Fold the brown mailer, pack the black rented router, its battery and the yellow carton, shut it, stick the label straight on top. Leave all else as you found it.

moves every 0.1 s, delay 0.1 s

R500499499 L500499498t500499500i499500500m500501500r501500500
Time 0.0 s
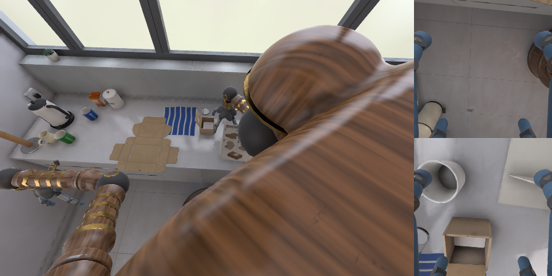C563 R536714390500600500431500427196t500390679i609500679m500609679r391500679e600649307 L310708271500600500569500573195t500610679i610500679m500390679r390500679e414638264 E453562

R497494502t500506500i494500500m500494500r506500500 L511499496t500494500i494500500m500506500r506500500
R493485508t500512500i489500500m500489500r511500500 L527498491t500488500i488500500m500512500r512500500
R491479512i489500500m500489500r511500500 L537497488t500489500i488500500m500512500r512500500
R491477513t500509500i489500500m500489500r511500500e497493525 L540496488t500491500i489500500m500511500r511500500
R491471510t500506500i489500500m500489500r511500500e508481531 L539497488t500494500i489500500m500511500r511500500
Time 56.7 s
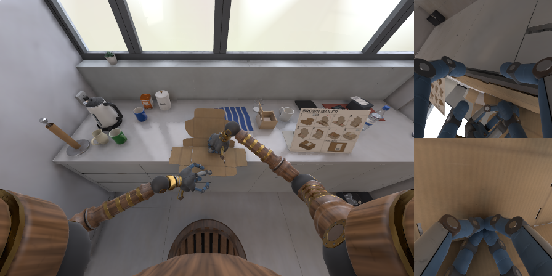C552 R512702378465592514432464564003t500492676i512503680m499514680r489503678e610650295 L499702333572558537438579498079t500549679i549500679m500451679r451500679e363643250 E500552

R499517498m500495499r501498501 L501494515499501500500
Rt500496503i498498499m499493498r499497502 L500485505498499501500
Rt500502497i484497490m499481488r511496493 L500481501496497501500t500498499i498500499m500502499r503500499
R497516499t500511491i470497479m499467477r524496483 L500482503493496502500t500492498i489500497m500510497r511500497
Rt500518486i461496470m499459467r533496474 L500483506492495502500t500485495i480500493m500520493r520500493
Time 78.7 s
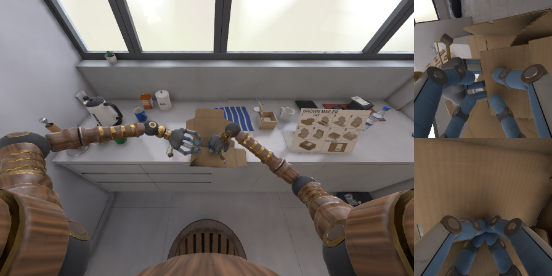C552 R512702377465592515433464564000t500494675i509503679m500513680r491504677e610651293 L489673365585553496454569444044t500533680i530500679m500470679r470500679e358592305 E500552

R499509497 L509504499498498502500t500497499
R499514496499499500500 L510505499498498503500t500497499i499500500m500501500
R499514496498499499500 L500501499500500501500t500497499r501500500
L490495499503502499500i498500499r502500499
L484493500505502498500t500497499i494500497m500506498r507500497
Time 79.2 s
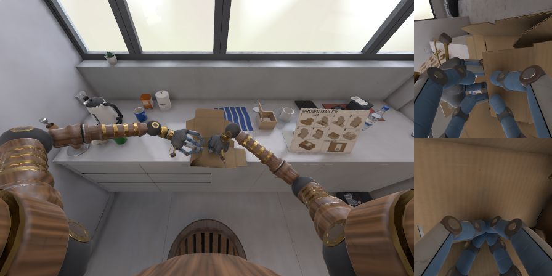C552 R512703377464592515432463564000t500495675i509505678m500514681r491505677e610651294 L489674365583555497453567442038t500528678i530500679m500471679r470500679e358590306 E500552

L484492499506503498500t500494497i489500495m500510495r512500495e490504486
L484492499505504499500t500489495i483500492m500517492r517500492
L484494500505503499500t500490495i485500492m500515492r515500492
L483498500504503500500t500487493i481500489m500519489r519500489
L482500499504503502500t500489494i485500491m500515491r515500491
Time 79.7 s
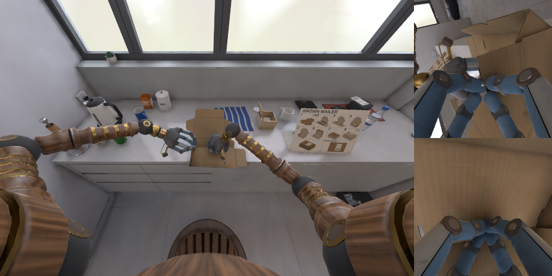C552 R512702377464592515432463564000t500495675i509505678m500514681r491505677e610651294 L479670365584554497451574453008t500516672i511500670m500488670r490500670e353592299 E500552

L481501500504503503500t500493497i490500495m500511494r510500494e494495493
L481503500504503503500t500497499i494499498m500507497r506499497e495494495
L482504500t500513508i516499510m500485509r484499510e496495496
L483505500501501502500t500511506i513499508m500488507r487499508e496497495
L484506500501501503500t500506503i507499504m500494503r493499504
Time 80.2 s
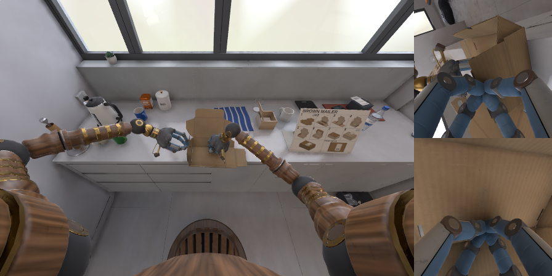C552 R512702377464592515432463564000t500495675i509505678m500514681r491505677e610651294 L469672365582557497447574459015t500519676i514500674m500484674r486500674e349589295 E500552

L485506501500500503500t500497499i498500499m500503499r503500499
L484507501500500503500m499505498r504500498
L484508500500500504500i498500499
L482508500500500504500t500499500
L480507501500500505500t500501500e497489499
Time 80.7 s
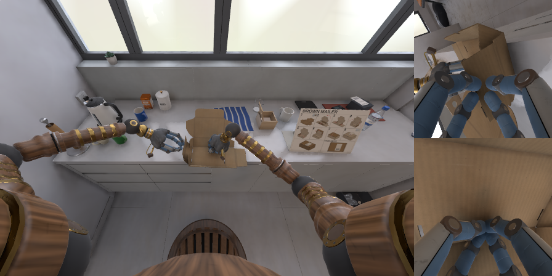C552 R512702377464592515432463564000t500495675i509505678m500514681r491505677e610651294 L458675366579562498443572460020t500519676i517500675m501479676r484500675e347588291 E500552

L479506501499500506500t500501500e498485502
L481504500499500506500m499502500e498487501
L490502500t500499500i500499500m499502500e500494502
L498500500i498500500m500503500r502500500e501497503
Lt500498499i497500499m500504498r503500499
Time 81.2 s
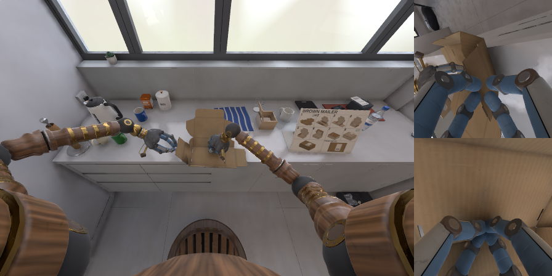C552 R512703377464592515432463564000t500495675i509505678m500514681r491505677e610651294 L451677366574567498438568460018t500520676i517500675m500483675r484500675e346583291 E500552

Lt500502503i504500504m500496504r496500504
Lt500499500i499500500m500501500r501500500
Lt500504503i506500504m500494504r494500504
Lt500499500i500500501m500501500r500500501
L500487500501499503500t500493496i491500495m500510495r509500495
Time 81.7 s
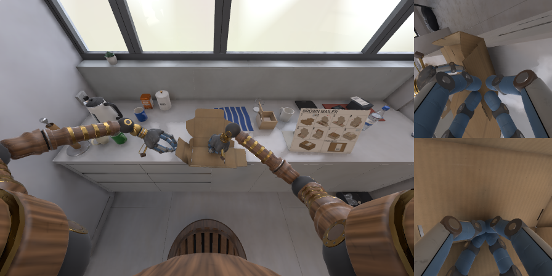C552 R512702377464592515432463564000t500495675i509505678m500514681r491505677e610651294 L450677366574567498438567460020t500521678i519500678m500481678r481500678e346583291 E500552

L500470499502498507500t500484491i479500487m500521487r522500487e497458504
R498514496 L504463498502497509500t500483490i477500485m500523485r524500484e501442510
L510466498502496510500t500508504i509499505m500491505r491500505e509438516
R498511497t500514490i469496477m500464474r529496480 L523476500501496511500t500504505i506499506m500495506r495499506e521440528
R498507497t500504497i484496489m500479486r515496491 L537486500501495511500i506500505m500495505r495500505e538439542
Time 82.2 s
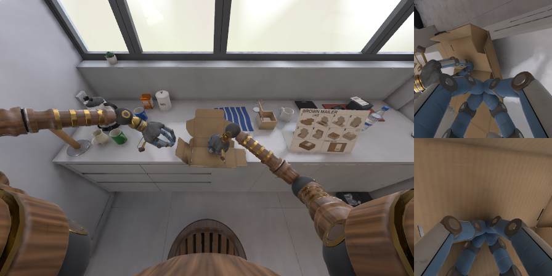C552 R512703377465592515432464564000t500495675i509504678m500514681r491505677e610651294 L457662366560580505429556457014t500518678i516500678m500484678r485500678e350553298 E500552

R498504497t500493503i502496499m500497496r498496500 L546495501500495510500i500500502m500501502r501500502e548448548
R499500496t500492504i503496500m500498498r497496502 L548501500500495510500t500495500i496500500m500505500r505500500e554461548
R501494496t500489504i507496500m500502498r492496502 L547507500499495510500t500495500e556474546
R504487496t500489504m500502499r494496502 L544513499499494509500t500495500i496500500m500505500r505500500e554488542
R508479495500500501500t500490503m500503499r495498500 L542518499499494509500t500495500i496500500m500506500r506500500e548506538
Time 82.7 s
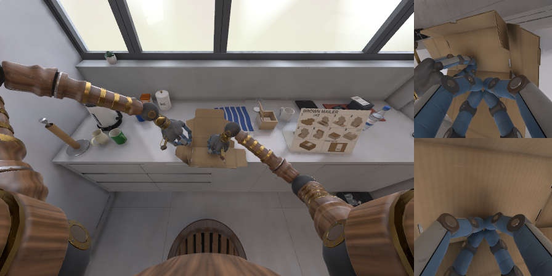C552 R512699375465593514432465564011t500485679i515500678m500515679r485501679e611650294 L479664366546589509425543450006t500513679i513500679m500487679r488500680e378533322 E500552

R514472493t500496500 L542522499499494508500t500494499i495500500r506500499e538527534
R523470492501497504500t500499500i502500501m500502500 L540525501499494508500t500494500i494500500m500506499e534535531
R533473491503494508500 L539526501498494508500t500494499i493500499
R540475490504492511500i502500500r499500500 L532528500499495507500t500494497i492500496m500510495r510500495
R544476489504492512500m500501500e528500464 L522531499500497505500t500493496r509500496
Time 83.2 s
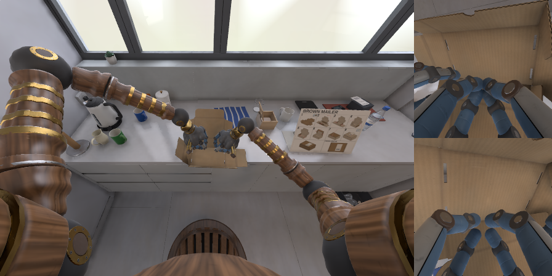C552 R526685371455588515432455558018t500481679i518500679m500518679r482500678e622650282 L499679367532594509425531441003t500511681i512500681m500488682r489500681e398547338 E500552

R545478491503493513500 L510533499500498502500i493500496m500509496
R546482494502494514500 L502534499500499501500t500493496i491500495m500510495r510500495e502537505
R545489499499498514500t500502499i498500499m500498499r502500499e508500483 L498534499e496543501
R543499506495504513500t500506497i492500496m500492496r507500496e505503481 L497532499i492500496r509500495e498537500
R540507510493508513500t500504499i496500500m500496500r503500500e501504487 L498527499e502525501
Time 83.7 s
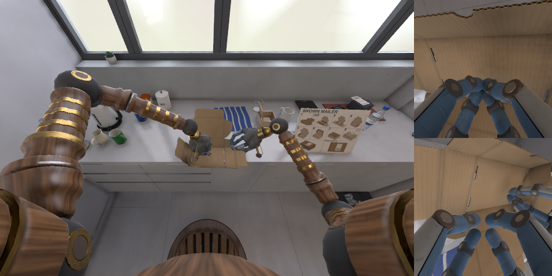C552 R550677370434574514443439554014t500483678i517500678m500517678r483500677e631651265 L502697367529595509425529440002t500510680i512500681m500489682r489500681e401565341 E500552

R536512511492509512500t500506497i492500496m500491496r508500496e498503493 L500518499
R533513511491510510500t500499501i503500502m500502502r497500502 L500511499
R532513512491511510500t500500501i500500501m500501501r500500501 L499512499t500491495i486500492m500516491r515500492
R524510510493509507500t500505497i491500495m500491495r509500495 L499513499t500481488i472500481m500530480r528501481
R510505505497504503500t500500501i501500501m500500501r499500501 Lt500473481i460501469m500542467r540502469
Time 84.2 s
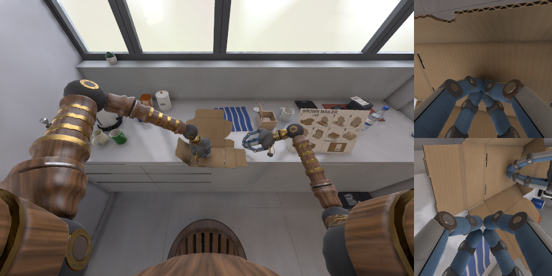C552 R568683378423562516467439572007t500487677i513500677m500513677r487500677e629653263 L502702368529595510425529440000t500508679i511499680m501489682r490497680e402570342 E500552

Rt500501500i498500499m500497499r502500499 Lm499543466r540502468
Ri500500501m500499500r499500500 Lt500474482i460501469r540503469
Rt500501501i499500502m500500501r501500502
Rt500507496i490500495m500490494r509500495
Rt500500501i500500501m500500501r498500502
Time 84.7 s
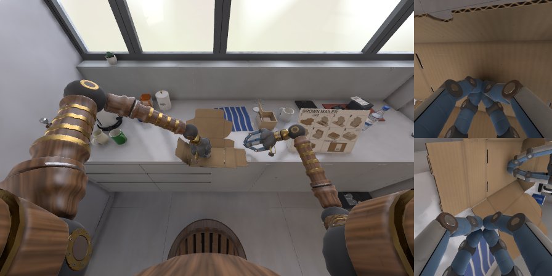C552 R568683378423561517467439573005t500488678i512500678m500512678r488500678e629653263 L501702368529595510425529440000t500506678i511499680m502489681r491497679e402570342 E500552

R499500501t500503498i495500497m500496498r504500498
Rt500502500i497500499m500498500r502500500
Rt500501500i499500500m499500500r499500500
Rt500499501i501500501m500501501r500500501
hold
R499500503499501500500t500503500i497500500m500498500
R494507520495503501500t500506500i495500500m500495500r505500500
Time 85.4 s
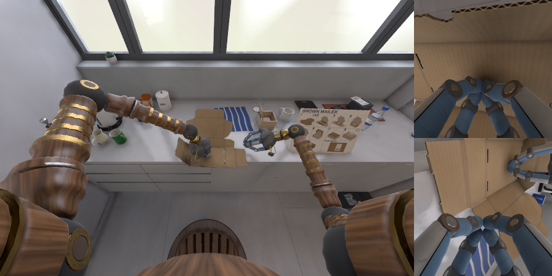C552 R568684378423561517468439573007t500487679i513500679m500513679r487500679e629653264 L501702368529595510425529440000t500506678i511499680m502489681r491497679e402570342 E500552

R488513539492506503500i494500500r505500500e498488540
R485517548491507503500t500506499i493500499m500494499r506500499e495485547
R485517546492508502500t500505497i494500497m500494497r505500497e490486545
R481518533495506501500t500508496i491500495m500491495r508500495
R477519518498504501500i491500495r509500496
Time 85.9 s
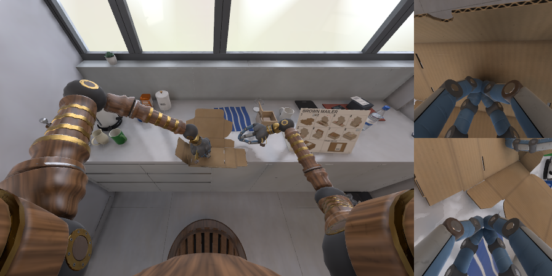C552 R561691399422560515478450584003t500490681i511500681m500512681r488500680e625646285 L501702368529595510425529440000t500506678i511499680m502489681r491497679e402569342 E500552

R476519506
R479517497
R489508484r508500496
R500498474e504511475
R499489471501500499500t500506497
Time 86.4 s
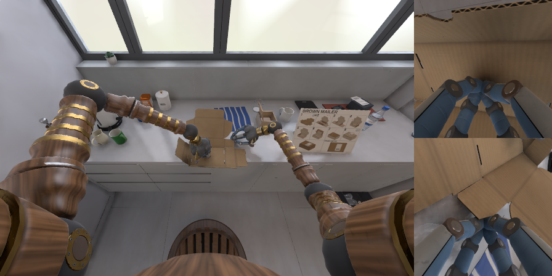C552 R552698396422560517481450585002t500491680i511502681m500512681r489501681e621651280 L502702368529595510425529440000t500506678i511499680m502489681r491497679e402570342 E500552

R492486472502499498500i492498496m499491496r507500496
R486487474505497496500t500503497i495499496m499494496r505500496
R485491476509495494500t500501498i498499498m499497498r503500498
R483495480511493492500t500493499i505500498m500504498r496500498
R483498484512493491500t500498499i501500499m500500499r500500499e499505487
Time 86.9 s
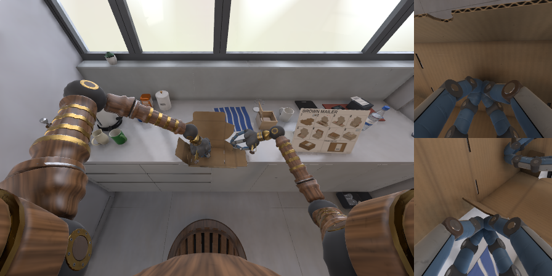C552 R547693384426564521473443578004t500489680i512501680m499512680r488501680e620658267 L502702368529595510425529440000t500506678i511499680m502489681r491497679e402570342 E500552

R482500488513494492500t500494499i507500499m500505499r495500499e498505488
R481500491513495492500t500498500i505500501m500502500r497500500
R477500496510498493500t500493500i510499501m500506500r493500500
R474499501507502494500i510499501m500505500r495500500
R472499508504508495500t500497500i505499500
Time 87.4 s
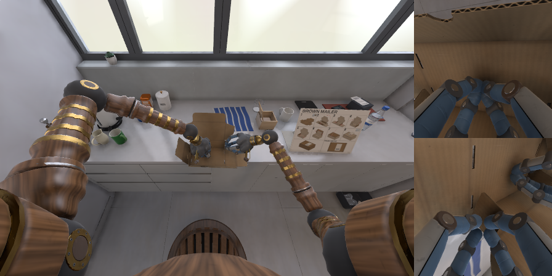C552 R536693380434569530458433562014t500482679i519501679m499516678r482501679e617661262 L501702368529595510425529440000t500506678i511499680m502489681r491497679e402570342 E500552

R472499514501513497500i501500500m502505501
R473500514499516498500i498500500r500499500
R478502511499517499500
R486502506500512499500
R496502502i499500500m500499500
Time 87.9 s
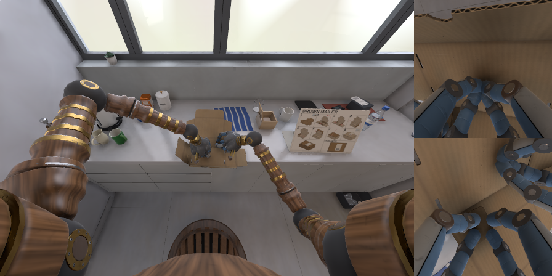C552 R523693386447572545471434570021t500480679i521500679m500521679r480500679e604667263 L502702368529595510425529440000t500506678i511499680m502489681r491497679e402570342 E500552

R511500499500494501500
R523498495501486502500
R530497494501483502500
R529497495501484502500
R526497499501488502500e526484509
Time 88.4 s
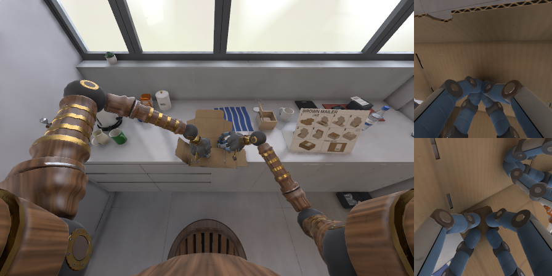C552 R532692384439570536460433563020t500480679i520500679m501520679r481500679e616661265 L502702368529595510425529440000t500506678i511498680m502489681r491497679e402570342 E500552

R523498503500493502500
R520499506499496502500
R518500506498498502500t500501500
R518500507497500502500t500504498i495500498m500495498r505500498
R520500507497501502500t500501500i499500500m500499500r501500500
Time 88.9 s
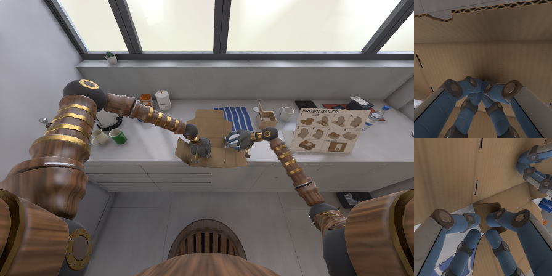C552 R543691386433568529457432559020t500481679i520500679m500520679r481500679e622656268 L502701368529595510425529440000t500506678i511498680m502489681r491497679e402569342 E500552

R528497504498501501500t500503499i495500498m500495498r505500498
R534494497498500500500t500500501i500500501m500500501r499500501
R530493480499496501500t500502499i497500499m500497499r503500499e514494486
R521494461500491501500t500500501i501500501m500501501r499500501e512498475
R515496452501489501500e508502469
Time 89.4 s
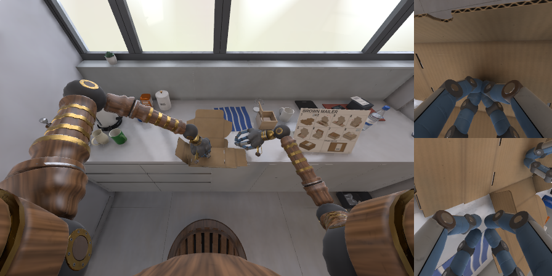C552 R558689381431568525456433560013t500483678i516500678m500516678r484500678e628654261 L501702368529595510425529440000t500506678i511499680m502489681r491497679e402569342 E500552

R510497450501490501500t500499501r498500501e505504467
R504499450502492500500e509499463
R498501453504493500500e513494462
R498501470e510494477
R498500489
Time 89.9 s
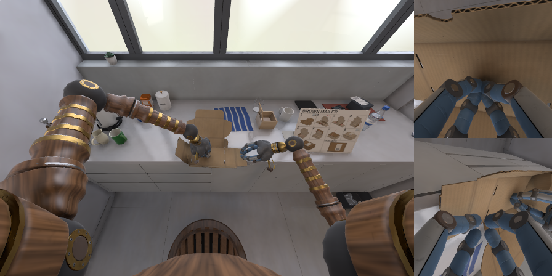C552 R561688356427566519449430549015t500483679i517500678m501517678r483500679e632654241 L501702369529595510425529440000t500506678i511498680m502489681r491497679e402570342 E500552

R498500498499498500500 L501511499
R499501500
hold
hold
hold
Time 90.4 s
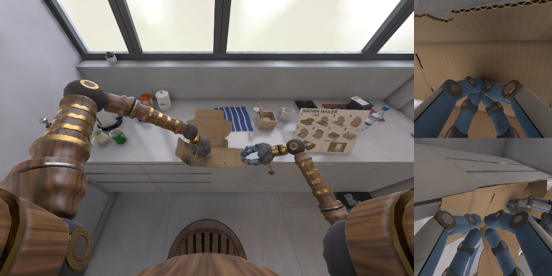C552 R561688355427566517448430549015t500483679i517500678m500517678r482500679e633654241 L501702369529595510425529440000t500506678i511498680m502489681r491497679e402570342 E500552

R496501479503499499500t500499499i501500500m500502500r499500500e515488480
R492502458506498499500t500498499i502500500r498500500e529474460
R492502454507497500500t500498500e531469459
R493502460506497500500e526470468
R492504465505497500500e527467476
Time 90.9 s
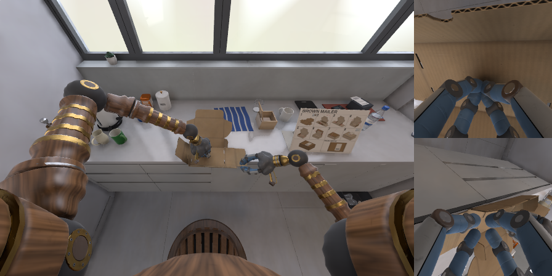C552 R557690336427565522445426539019t500481679i519500678m500519678r481500679e644642225 L501702369529595510425529440000t500506678i511498680m502489681r491497679e402570343 E500552

R486508470504498500500e525469487
R480513477503498500500e521474500
R476516488e517480516
R478516499e516483530
R488512512e516482540
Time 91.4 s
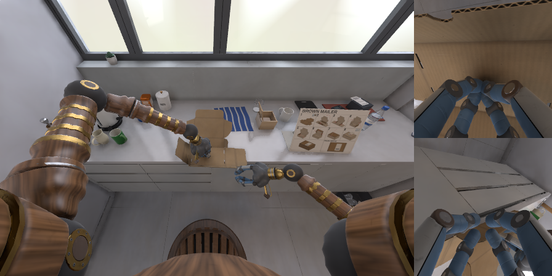C552 R548697329427564522444425535019t500480679i519500678m500519678r481500679e656629229 L501702369529595510425529440000t500506678i511498680m502489681r491497679e402570343 E500552

R500505524500499500500e511487538
R507499529500497500500e504494534
R507495530499494501500e501497534
R502493531497494501500
R494493531493495501500t500501500m499500500
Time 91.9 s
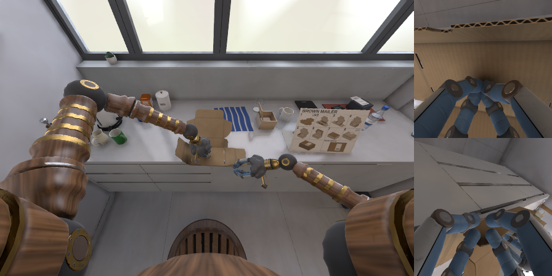C552 R549696345425564513442425533018t500481679i519500678m501518678r481499678e658624249 L501702369529595510425529440000t500506678i511499680m502489681r491497679e402570343 E500552

R484493527490497500500t500504498i495500498m499495498r505501498
R477493523488499499500t500508496i489500494m499490495r511500494
R473493518488500497500t500515491i478500487m500480488r522500487e490490552
R471493513488501496500t500514492i480500488m500482489r520500488e489487551
R469494507488501495500t500516489i476501483m500478484r523501483e488488546
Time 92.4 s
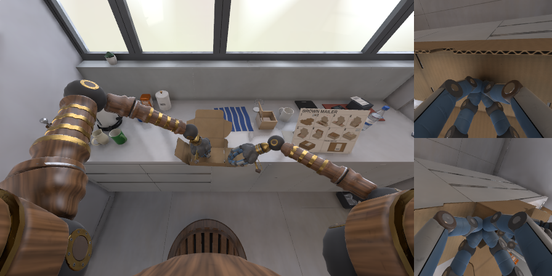C552 R537693354426568498440436547001t500488675i511499674m500509673r489499674e653621277 L501702368529595510425529440000t500506678i511499680m502489681r491497679e402570342 E500552

R469497501489501495500t500510494i484501490m500486491r515501490e486491540
R470501492491503496500t500497504i504500505m499506506r495500505e488494529
R475503487493504497500i505500505
R485503489496503498500t500498503i503500504
R496501496500500500500t500499500i501499500m499501500r499500500
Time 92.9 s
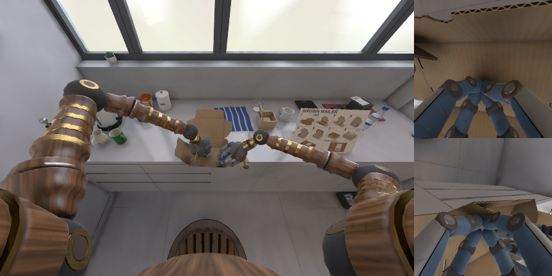C552 R524693350431572490438449559009t500486679i514499679m499514679r485499679e648617290 L502702368529595510425529440000t500506678i511498680m502489681r491497679e402569342 E500552

R512498505504498502500i501500500m500501500r501500500
R523497510507497503500t500498500i502500500m500502500r499500500
R526497508508498504500
R524499503508498504500t500498500i504501501m500503500r498500500e509505476
R522501498508499503500t500499500m501501500r499501500e509505474
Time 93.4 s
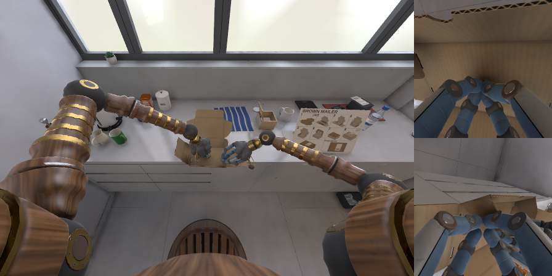C552 R534692354428569496439439550013t500484678i516499678m499516679r484499679e652619280 L501702368529595510425529440000t500506678i511498680m502489681r491497679e402570342 E500552

R520503494508500503500t500498500m501502500r498501500e509506471
R518504491508500503500e507508470
R517503490507500502500t500497500i502500500m500503500r497500500
R521501491506500501500m500502500
R524496494505500502500
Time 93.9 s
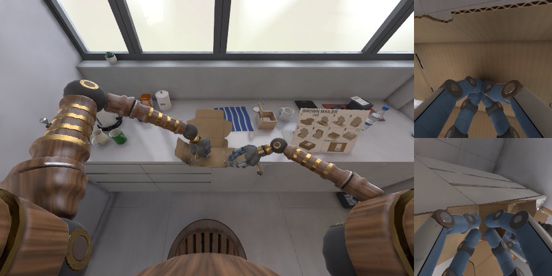C552 R545693350425565505442429540018t500481678i519500679m500519679r481500678e656622263 L501702368529595510425529440000t500506678i511498680m502489681r491497679e402570342 E500552

R525484502499500505500
R521473510493499508500
R510467517490498512500e496499517
R500465520488498514500e492502526
R496464521488497514500e489504529
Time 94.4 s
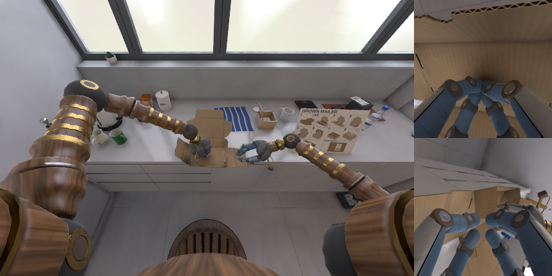C552 R554679356414552498454426548019t500480678i519500679m500519679r481500679e656622264 L501702369529595510425529440000t500506678i511498680m502489681r491497679e402570342 E500552

R495463522488498515500e487505530
R495463522487498515500
R496464521487498515500
R495464521488498515500e485504529
R495467519489498513500e487502526
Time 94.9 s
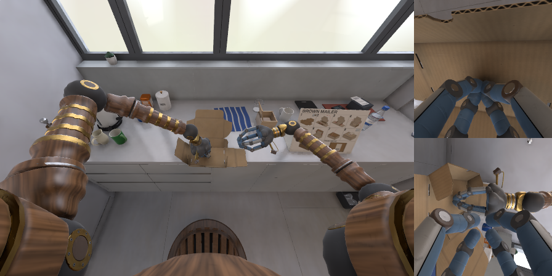C552 R552658367404525485471428564019t500480678i519500679m500519679r481500679e650624279 L501702368529595510425529440000t500506678i511499680m502489681r491497679e402570342 E500552

R497480511493499508500e491502516
hold
hold
hold
R498499500
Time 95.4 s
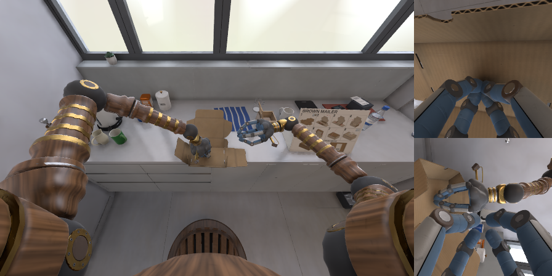C552 R551653369403517483476430568019t500480678i519500679m500519679r481500679e648624282 L501702368529595510425529440000t500506678i511498680m502489681r491497679e402570342 E500552

hold
R497499500
R496499501
R496499502
R497500501
